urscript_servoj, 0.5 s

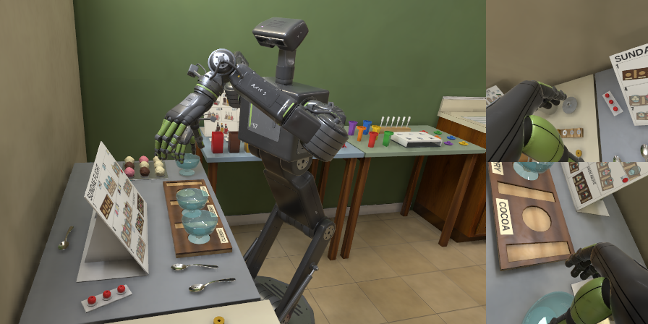R joints 66 133 -111 137 91 -23 -32, 150 -411 107, -10 -4 -99, 92 38 -11, 81, tips 15 -5 125, 21 96 126, 4 85 126, -13 88 121, -28 93 108. L joints 97 38 -66 97 68 -96 52, 541 167 405, 0 0 -100, -100 0 0, 96, tips 15 12 123, 21 -106 124, 4 -106 125, -13 -107 122, -28 -104 102. Torso joints 467. Base. Camera 989 891 722, -62 -69 -38, -76 64 8
servoj([1.1498, 2.3179, -1.9452, 2.3828, 1.5912, -0.3972, -0.5579]) # right
rq_move(40) # right
set_thumb([0.015, -0.005, 0.125]) # right
set_index([0.021, 0.096, 0.126]) # right
set_middle([0.004, 0.085, 0.126]) # right
set_ring([-0.013, 0.088, 0.121]) # right
set_little([-0.028, 0.093, 0.108]) # right
servoj([1.6958, 0.6712, -1.1592, 1.6897, 1.1804, -1.6815, 0.9129]) # left
rq_move(0) # left
set_thumb([0.015, 0.012, 0.123]) # left
set_index([0.021, -0.106, 0.124]) # left
set_middle([0.004, -0.106, 0.125]) # left
set_ring([-0.013, -0.107, 0.122]) # left
set_little([-0.028, -0.104, 0.102]) # left
set_torso([0.467])
set_base([0.000, 0.000, 0.0000])

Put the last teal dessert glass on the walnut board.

servoj([1.1501, 2.3184, -1.9461, 2.3827, 1.5915, -0.3968, -0.5585]) # right
rq_move(103) # right
set_thumb([0.015, 0.014, 0.124]) # right
set_index([0.021, 0.080, 0.125]) # right
set_middle([0.004, 0.081, 0.125]) # right
set_ring([-0.013, 0.086, 0.121]) # right
set_little([-0.028, 0.087, 0.109]) # right
set_base([0.000, 0.000, 0.0002])
